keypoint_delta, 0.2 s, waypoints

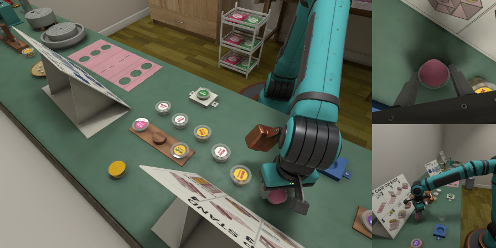R 203 556 231, 0 100 1, -100 0 -8, 55. Camera 585, -5 76 65, 100 6 0

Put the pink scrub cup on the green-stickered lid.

R500490500495500499505499500
